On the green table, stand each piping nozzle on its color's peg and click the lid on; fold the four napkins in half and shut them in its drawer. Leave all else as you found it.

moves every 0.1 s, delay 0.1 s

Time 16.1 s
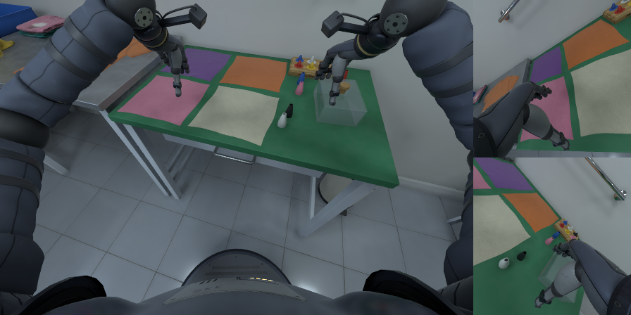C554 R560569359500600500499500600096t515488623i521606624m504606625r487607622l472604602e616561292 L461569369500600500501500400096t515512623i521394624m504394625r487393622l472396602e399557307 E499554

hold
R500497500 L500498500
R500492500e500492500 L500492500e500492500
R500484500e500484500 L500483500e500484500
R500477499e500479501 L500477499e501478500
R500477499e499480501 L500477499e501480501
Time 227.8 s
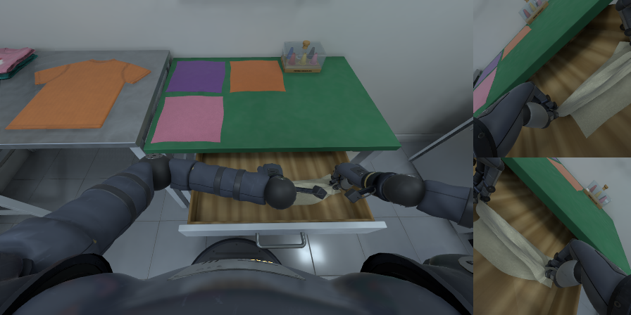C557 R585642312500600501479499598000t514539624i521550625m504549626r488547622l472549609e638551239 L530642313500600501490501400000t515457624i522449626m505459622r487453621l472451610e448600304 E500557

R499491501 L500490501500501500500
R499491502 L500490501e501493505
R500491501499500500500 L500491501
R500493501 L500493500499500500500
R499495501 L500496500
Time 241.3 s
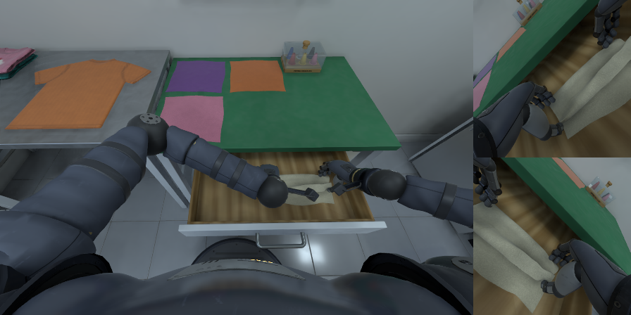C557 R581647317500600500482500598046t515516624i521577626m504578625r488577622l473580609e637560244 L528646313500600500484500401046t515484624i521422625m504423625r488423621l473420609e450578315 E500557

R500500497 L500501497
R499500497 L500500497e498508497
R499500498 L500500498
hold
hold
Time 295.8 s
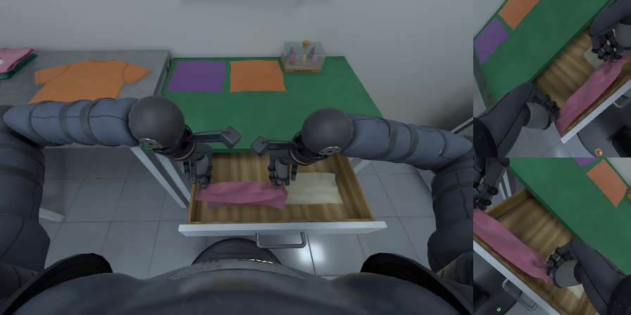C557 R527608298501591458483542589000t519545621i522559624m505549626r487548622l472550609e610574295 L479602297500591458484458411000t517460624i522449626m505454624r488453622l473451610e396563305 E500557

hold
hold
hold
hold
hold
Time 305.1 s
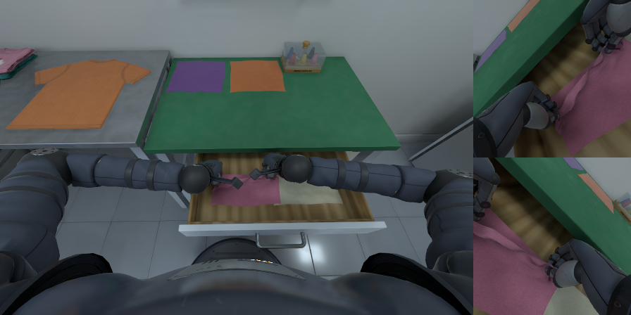C557 R529649325500600492483508598000t519545621i522559624m505549626r487548622l472550609e612588284 L482649319500600492484492402000t517460624i522449626m505455624r488453622l473451610e397586297 E500557

L500500501
hold
hold
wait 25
L500501500
R500501500 L500502500
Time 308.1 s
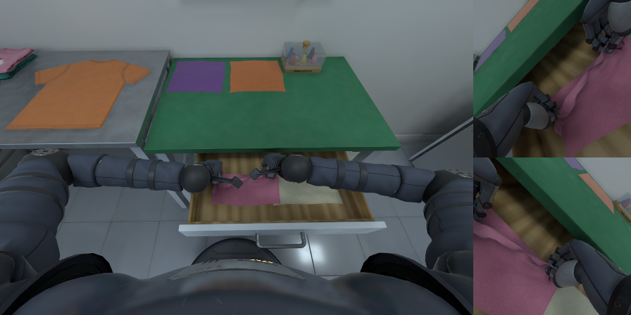C557 R529649325500600492483508598000t519545621i522559624m505549626r487548622l472550609e612588284 L482649319500600492484492402000t517460624i522449626m505455624r488453622l473451610e398586297 E500557

L500502499
L500502499
R500501500
R501501499t501530483 Lt504461477i496525487
R501500499t500522489i498486495m500492495r500502500l500502500 L499500499t502469484i497518491m500505496r500497500l499497500
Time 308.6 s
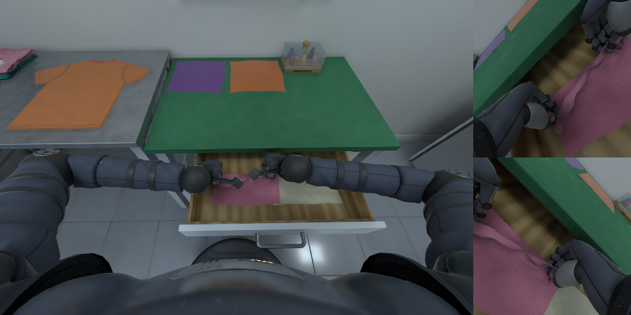C557 R529650325500600492483508598000t519545621i522559624m505549626r487548622l472550609e612589284 L482650319500600492484492402000t517460624i522449626m505455624r488453622l473451610e398586297 E500557

R500499498t497504499i499493499m499502498r500507500l500506500 L499499498t500489495i498503497m499495499r500492500l499494500
R500498498t496491502i500498500m499509499r500508500l500507500 L499499498t498503500i499493500m499488501r500491500l499491500
R501499498501500500500t496489503i500499500m500510499r500509500l500506500 L499499498t498503500i499497499m500490501r500493500l500494500
R501499497t496487502i500502500m500511499r500507500l500507500 L500499497501500500500t498510501i500493499m500487501r500492500l500492500
Rt499492501i500504500m500506500r500506500l500507500 L500499497t499507501i500495500m500493501r500495500
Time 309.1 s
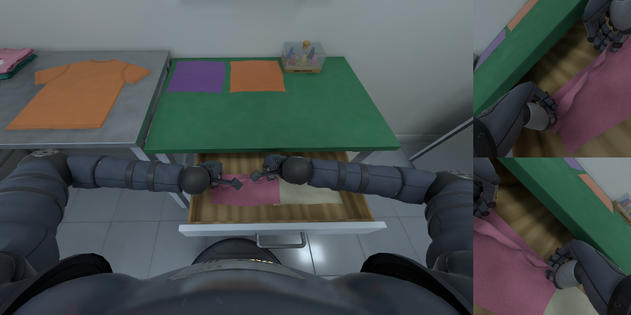C557 R529649324500600493483507598009t515535624i521559625m504559625r487559621l472559609e612589283 L482650318500600492484492402005t515463624i521443625m504442625r488443622l472442609e397586297 E500557

R500500497i500504500r500505500l500507500 L500500497t500506500i500494500m500494500r500494500l500493500
R500500497501500500500t500497500i500505500m500503501r500505500l500506500 L499500498501500500500t501504500i500496500m500497500r500495500l501494500
R500500497t500497500 L499500498t501504500i500496500m500497500r500495500
R501500498t500496500i500504500m500504500r500504500l500504500 L500500497t500504500i500496500m500497500r500496500l500496500
R501500498 L500500497t500504500m500497500r500497500l500497500
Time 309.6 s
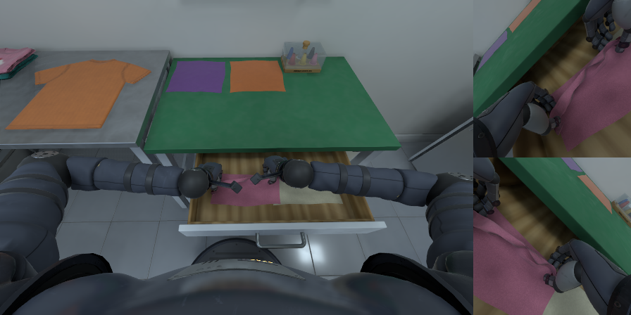C557 R530649322500600494483506598021t515529624i521565625m504565625r487566621l472567609e613589282 L481650317500600494483494402021t515471624i521435625m504435625r488435622l473433609e397587296 E500557

R500500497501500500500t500496500i500504500m500504500r500504500l500504500 L500500497501500500500t500504500i500496500m500496500r500496500l500496500
R500500497 Lt500503500l500497500
R500500497t500496500i500504500m500504500r500504500l500504500 L500500498t500504500i500496500m500496500r500496500l500496500
R501500498501500500500t500497500 L500500498501500500500r500497500
R501500498t500496500i500503500m500504500r500504500l500504500 L499500497t500505500i500496500m500496500r500496500l500496500
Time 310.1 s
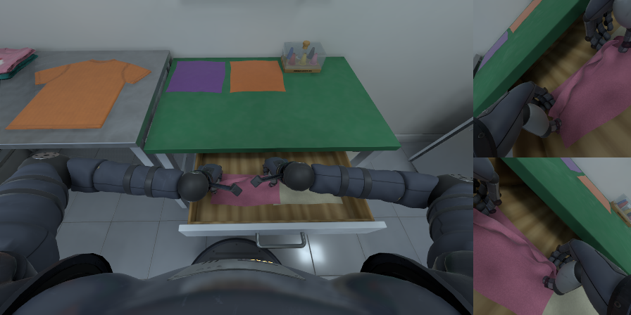C557 R530649321500600495483505598031t515524624i521570625m504570625r487571621l472572609e613589281 L481650315500600495483495402030t515476624i521430625m504430625r487430622l473428609e397587296 E500557

R500500497i500503500 L499500497
R500500497t500496500i500504500m500504500r500503500l500504500 L500500498501500500500t500504500i500496500m500496500r500496500l500496500
R501500498501500500500t500496500r500503500 L500500498t500503500
R501500498t500496500i500503500m500504500r500503500l500504500 L500499497t500504500i500496500m500496500r500496500l500496500
R500500497t501496500i500503500r500503500 L499500497
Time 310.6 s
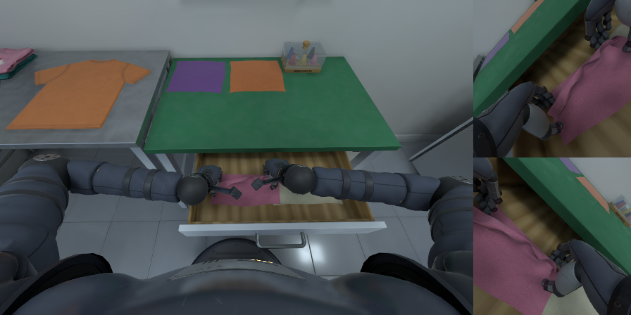C557 R530649320500600496483504598041t514519624i521575625m504575625r487575621l472577609e614589280 L481650314500600496484496401041t515481624i521425625m504425625r487425622l473423610e397588295 E500557

R500500497501500500500t501496500i500504500m500504500r500504500l500504500 L500500497501500500500t500504500i500496500m500496500r500496500l500496500
R500500497 L500500497
Rt500496500i500503500m500504500r500504500l501504500 L500500497t500504500i500496500m500497500r500496500l500496500
R501500498i500503500 L499500498m500498500
R501500497t500496500i500503500m500503500r500503500l500503500 L499500498
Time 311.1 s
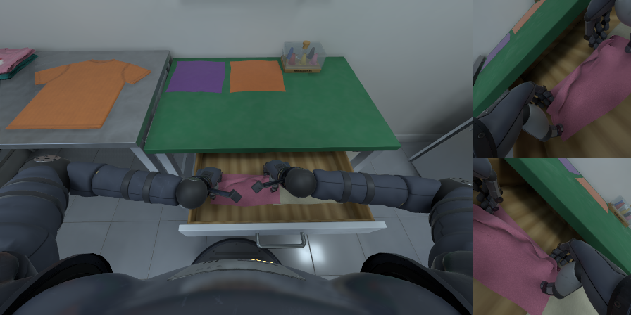C557 R530649319500600497483503598051t515514624i521580625m504580625r487581621l472583609e614590279 L481650313500600497483497401051t515486624i521420625m504420625r487419622l472417610e396589295 E500557

Rt500497500i500503500m500503500r500503500l500503500
R500500498t500497500i500503500m500503500r500503500l500503500
R500500498t500497500i500504500m500503500r500504500 L500501500
R501500497t500497500m500503500l500502500
Rt500496500i500504500m500504500r500504500l500503500 L500501500
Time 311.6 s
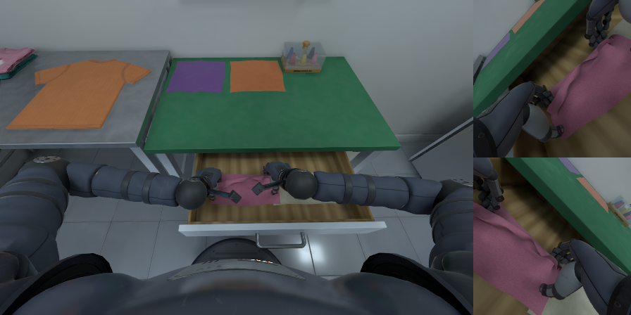C557 R531649317500600497483503598062t515509624i521585625m504585625r487586621l472588609e614590279 L481650312500600497484497401053t515487624i521419625m504419625r487418622l472416610e396589294 E500557

R500500498 L500502500
R500500497t500496500i500504500m500504500r500504500l500503499 L500502500
L500502500
R501500498t500496500i500504500m500504500r500504500l500504498 L500502500
R501500497t500497500 L500503500
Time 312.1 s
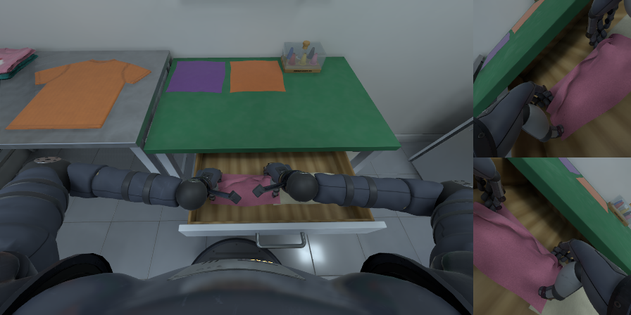C557 R531649316500600497483503598072t515504624i521591625m504590625r487591621l472591609e615590278 L481650313500600497484497401053t515487624i521419625m504419625r487418622l472416610e396589294 E500557

Rt500496500i500504500m500504500r500504500l500505498
R500500498t500496500 L500502499m500498501
R500500498t500496500i500503500m500504500r500504500l499506498 Li500499501
R501500498t500497500i500503500l499504498 Lm501498501
R501500498t500497500i500504500m500504500r500503500l500503499 L500502500
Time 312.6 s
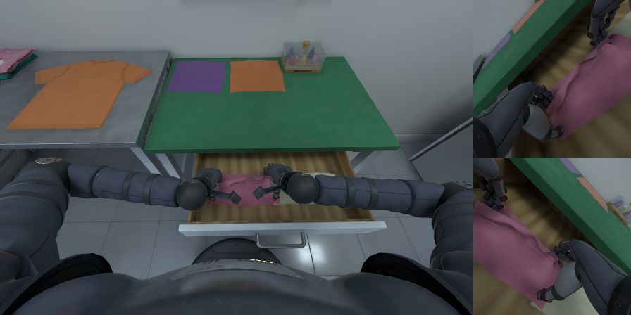C557 R531649315500600497483503598083t515498624i521596625m504596625r487597622l472597606e615590277 L481650312500600498484498401053t515487624i521419626m504419625r487418622l472416610e396590294 E500557

R500500498 L500502500
hold
Rt500499500
R500501500
hold
R500501500
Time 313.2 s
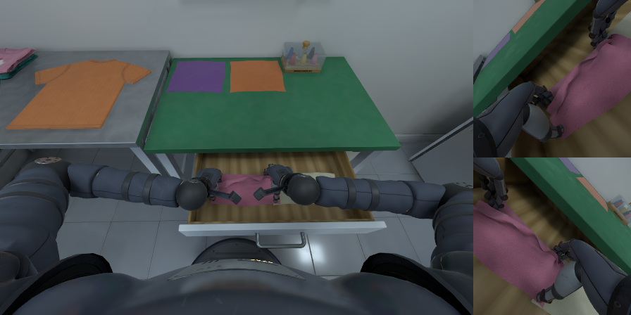C557 R531650314500600497483503598089t515495624i521599625m504598625r487598622l472599605e615590277 L481650312500600498484498401053t515487624i521419626m504419625r487418622l472416610e396590294 E500557

Li501499499m500499501
hold
Lm499498501
Rt500505500i500494500m500496500r500496500l500499501 L500501500t500495500i500504500m500503500r500504500l500503500
R500498501t500512500i500487500m500488500r500488500l500492503 L500500500t500489500i499512500m500511500r500511500l500511500
R499496501500499499500t500512500i500487500m500488500r500488500l500491504 L500498500t501484498i499508500m500504499r500506500l500506500
R499494501t500512500i500487500m500488500r500488500l500488502 L500496500t503470492i499515497m500508498r500505500l500505499
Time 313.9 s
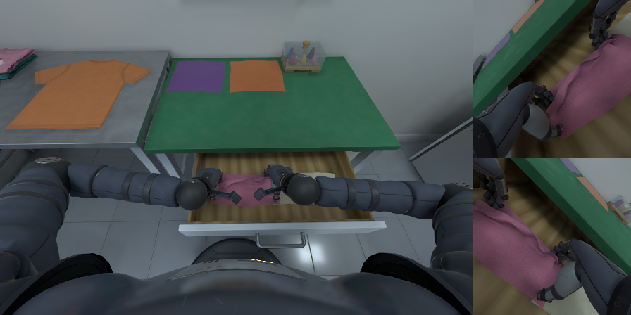C557 R531649314500600497483503598078t515500624i521592625m504593625r487593622l472595607e615590277 L481650312500600498484498401045t515483624i521423625m504422625r487423622l472420610e396589294 E500557

R499493502t500512500i500487500m500488500r500488500l500489500 L500494501t505461484i499520494m500511496r500504500l500504500
R499494503t500511500i500488500m500488500r500488500l500490500 L501494501t503471488m500512498r500506500l500505500
R498494504t500509500i500495500m500495500r500495500l500496500 L501495501499501500500t501489496i500509498m500509499r500507500l500507500
R497495505499499500500t500502500i500497500m500495500r500496500l500496500 L502496502t499502503i500504500m500504501r500507500l500507500
R497497506t500503500 L501497503500501500500t497528510i501489504m500493503r500498500l500498500
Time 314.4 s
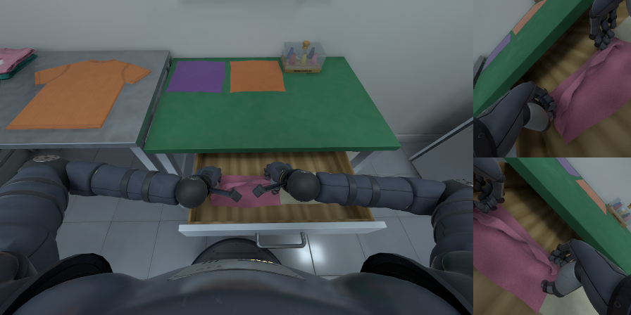C557 R530646315501600497482503598042t515518624i521574625m504575625r487575622l473578609e615590279 L481648313500600497483497402000t518447614i520441622m504437622r487432622l472429609e396588295 E500557

R497499507500499500500i500498500m500498500r500494500l500493500 L501498503500501500500t497528509
R497499504500499500500t500501500i499500500m500499500r500497500l500497500 Lm500493502
Rt500501500r500499500l500501500 Lr500498500
Rr500502500
Rl500502500
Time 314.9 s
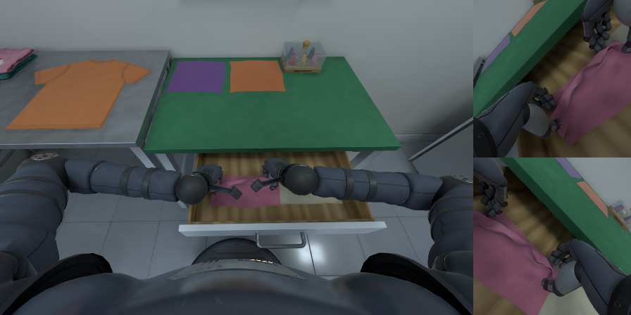C557 R529645318501600496480504598037t515520624i521573625m504573625r487571622l473573609e614589281 L482647314500600496482496402030t515475624i521430625m504430625r487430622l472428609e396588295 E500557

R499500501i501500500
R498500504 L501500501
R496500507500499500500 L501500502500501500500
R495500508499499500500 L501499503
R494500508499499500500 L501500504499501500500
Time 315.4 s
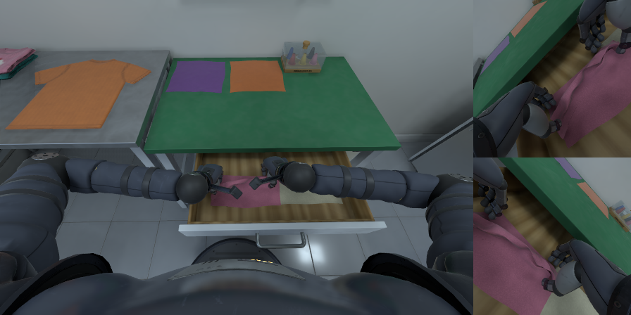C557 R528645320501600496479504598037t515521624i521573625m504572625r487573622l472575609e613589282 L482647314500600496481496402031t514476624i521430625m504430625r487430622l472428609e397588296 E500557

R494500509 L501500503
R495501509500499500500 L501501503499501501500
R496503509500499500500 L501502503500502501500
R497506506 L501504502500501500500
R498508503 L500506500
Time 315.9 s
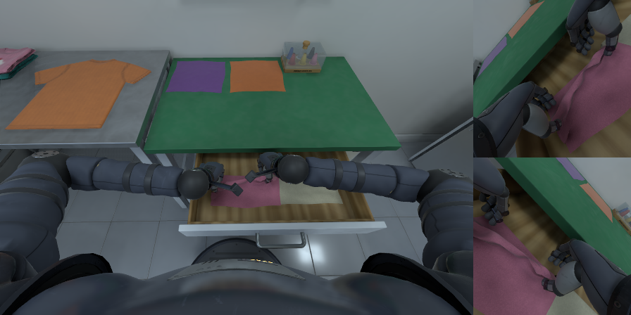C557 R525647325501600495478505597037t515521624i521573625m504572625r487573622l472575609e609590285 L482648316499600495479495402031t514476624i521430625m504430625r487430622l472428609e397587296 E500557

R499508501 L500505499
R500506501 L500504500
R500504500
L500501500
hold
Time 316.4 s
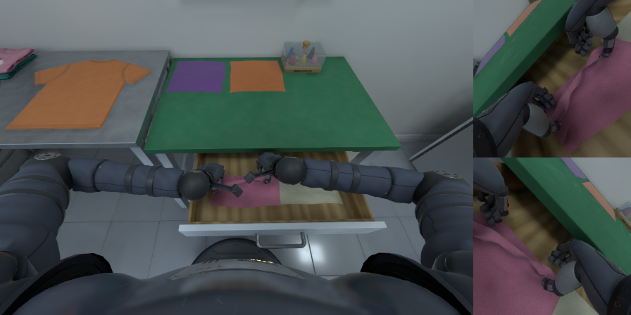C557 R525649325501600495478505597037t515521624i521573625m504572625r487573622l472575609e609591285 L483650316499600495479495402031t514476624i521430625m504430625r487430622l472428609e397588296 E500557

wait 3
R501501500 L500501500
R501502500 L500503500
R500502500 L500504500
L500503499
R500501500 L500504499
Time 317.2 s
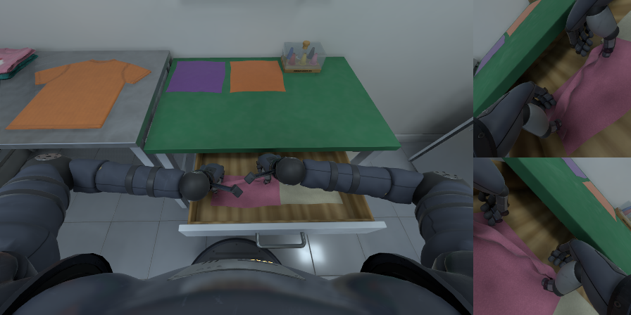C557 R525650325501600495478505597037t515521624i521573625m504572625r487573622l472575609e609592284 L483650316499600495479495402030t514476624i521431625m504431625r487430622l472428609e397588296 E500557

R500502500 Lm500499500
R500502500
R500502500
hold
R500502500 Lm500498501
Rm501501500
R500503500t500502500i499499501m501499500r500498500l500499500 L499504499t501499500i501500500m500500501r500502500l500502500
R501503499t500511500i500491500m500490500r500490500l500490500 L499504498t501491500i500509500m500509500r500511500l500510500
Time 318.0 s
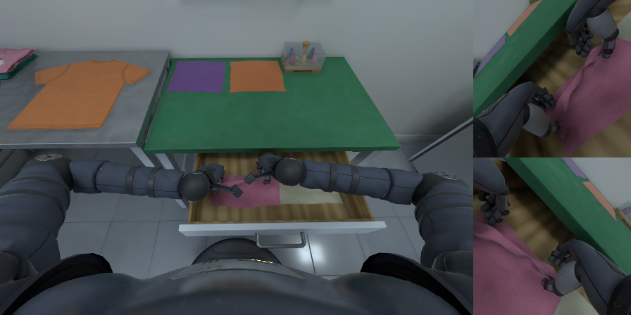C557 R525651326501600496478504597036t515521624i521572625m504572625r487573622l472575609e609592284 L483650317499600496479496402030t514476624i521431625m504431625r487430622l472428609e397589296 E500557

R501503498t500512500i500489500m500488500r500488500l500488500 Lt501490498i500504499m500502499r500506500l500506500
R502503497t500511500i500487500m500489500r500492500l500488500 L500504497t502475492i499513496m500506498r500504500l500505500
R502503497t501507498i500495499m500499499r500495500l500495500 L500504496t504464483i499519493m500509496r500503500l500503500
R502503497t502517494i499490497m500497498r500495500l500495500 Lt504469484i499518493
R502503496t501516495i499490497m500496499r500494500l500496500 L499502497t503479489i500515495l500503500
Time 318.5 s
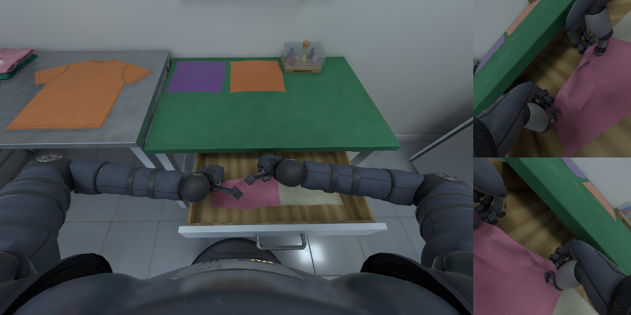C557 R525651325500600496478504597011t516535624i521561625m504561625r487560622l472562609e609592284 L483651315499600496479496402000t516455619i520441623m504440622r487438622l472437610e397589295 E500557

R502502497t500505499i500497500m500500501r500499500l500499500 L499503497t503481490i500515495m501505499r500502500l501502500
R502503497t499493502i500502501r500499500l500499500 L500503497t502484493i500513496r500502500l501502500
Rm500502500r500501500l500501500 L500504496t501488495i499511497m500503500r500501500l500501500
R502503497t499493502i500502500r500502500l500502500 L500504496t499501501i500504500m500499501r500498500l500498500
R502503497t500492501i500505500m500504500r500508500l500507500 L499504496t498514504i500497501m500495501r500494500l500494500
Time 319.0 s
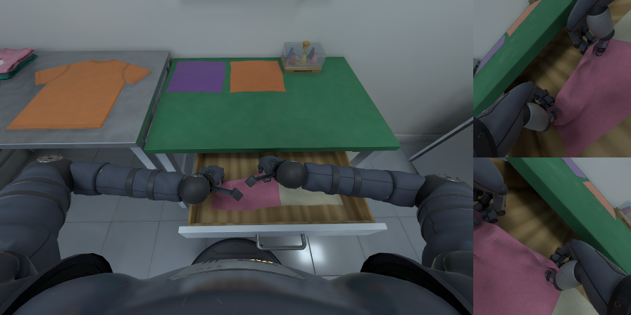C557 R525651324500600496478504597010t515535623i521560625m504561625r487558622l472560609e610592283 L483651315499600496479496402000t517455620i521440624m504441624r487441622l472439610e397589295 E500557

R503503497500500499500t500496501i500503500m500501500r500506500l501505500 L499504496t498514504i500497501m500497501r500496500l500496500
R503503497t500492500i500507500m500505500r500508500l501508500 L499504497500500501500t499518503i500491501m500492501r500494500l500494500
Rt500495501i500505501m500502501r500502500l500503500 L500504497t500507502i500493502m499495502r500498500l500498500
R502503498t500491501i500509501m500505501r500505500l500506500 L500504497t500507501i500489502m499490502r500495500l500495500
R502503498i500507501r500502500l500502500 L500503498499500500500t500501500m499493502r500498500l500498500
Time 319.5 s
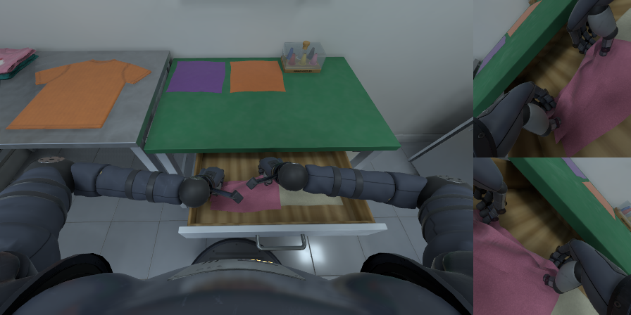C557 R526651323501600496478504597022t515528624i521565625m504565625r487566622l472568610e610592283 L483651313499600497479497402021t515472625i521437625m504435625r487434622l473432610e398590295 E500557

R502503498t499491500i500510501m500507500r500505500l500505500 L499504498t500504500i501487501m500489501r500495500l500495500
R502504499t499495500i500507501m500505500r501501500l500501500 L499504498i501488501
R502504499t500493499i500510500m500508500r501504500l500504500 Li501490500m500492501
R503504498t500499499 L500504500
Ri500510500m499507500r500505500l500504500 Lm500497501
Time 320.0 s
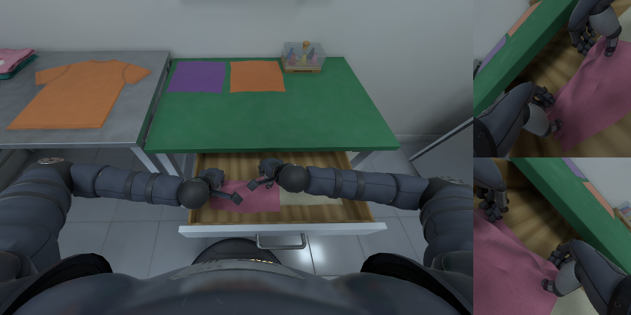C557 R526651321501600497477503597040t515518624i521573625m504573625r488571622l472573610e611592282 L483650312499600497479497402035t515476625i521426625m504426625r487429622l472427610e397590295 E500557

R502503499t500499500i500510500m499507500r500505500l500505500 L500503500t500496499i500498500r500502500l500502500
R503503499t500499501i500509501 Lt501491498i500503500m500501500
R503503499t500497501i500509501m500506501r500503500l500504500 Lt501486497i500507500m500504500
R502503499t500498500 Lt502482495i500511499m500505499
R502504499t500497500i499508501m500504501r500503500l500503500 Lt499508501i500502500m500502500r500498500l500498500
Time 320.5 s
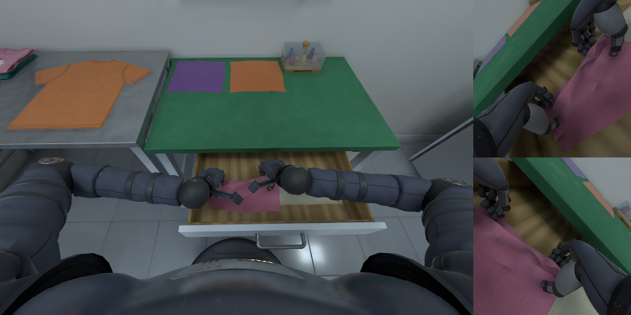C557 R527651320501600497477503597050t515516625i521581625m504581625r488577622l472580610e612592281 L483651313499600497479497402018t516463622i521430625m504429625r487431622l472429610e397590295 E500557

R502504499500500499500m500503500 Lt499514503i500500501m500501501
R503504499t500497500i499507500m500504500r500504500l500503500 L499503500
R503503499m500502500 Li500498501m500501501
R503503499t500496500i500507499r500504500l500504500 Li500497501
R502503498i500504499m500499500
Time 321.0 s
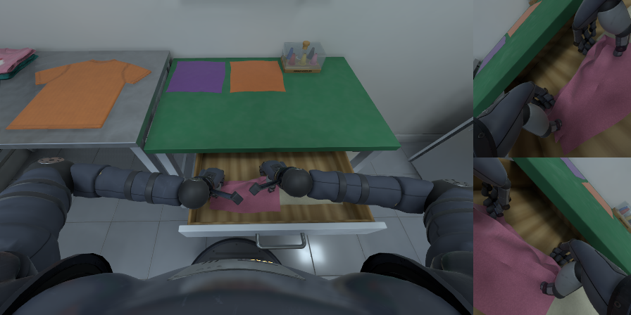C557 R528651319501600498477502597058t515513624i521586625m504585625r488582622l472583610e612592280 L483650313499600497479497402030t515476625i521432625m504430625r487429622l472427610e397590295 E500557

Rt500496500i500504499m500500501r500503500l500503500 Li500496501
R502503498i500498500m500499500
R502503497t500497500m500501501r500503500l500503499 Li500495501
R502503497i500497501 Li500495500
R502503497t500497500r500503500 Lm501499501
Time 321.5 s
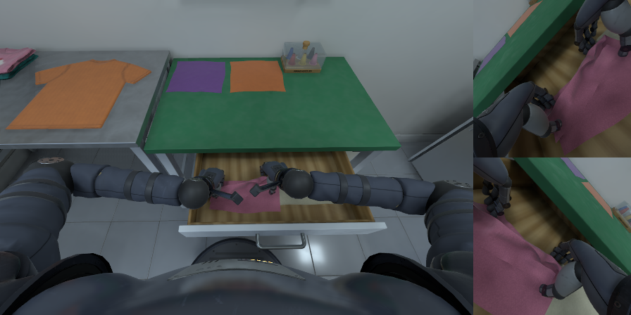C557 R528651318501600498477502597065t515508625i521588625m504588625r488586622l472589609e613592279 L483650312499600497479497402031t515477625i521431625m504430625r487429622l472427610e397590295 E500557

Rt500498500 L499503500i500495500
Rm500499500l501500500
L500503499m500499501
Rm500498500
hold
Rm499497500 Lm500498501
Li501499501
Rm499497500 Lm499498501
R501503499 L500504500i501500501
hold
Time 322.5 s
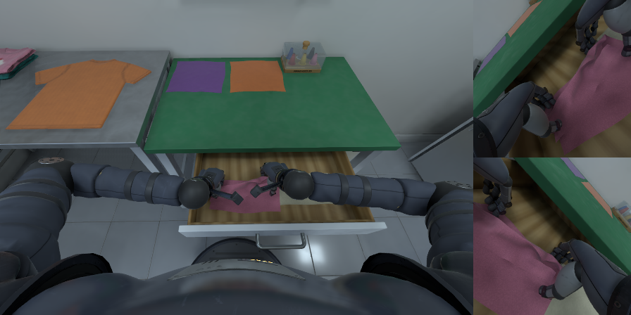C557 R528651318501600498477502597066t515506625i521588625m503587625r488588622l473589609e613592279 L483650313499600497479497402032t515477625i521429626m504430625r487429622l472427610e397590295 E500557

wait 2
Rm501498501 Li500499500
hold
Ri501499500 L499504499500500501500
R501503499 L499503498502500501500
L499503498503500500500m500497500
Rm500499500 L500503499503500500500
Ri499500500 L500503500502500500500
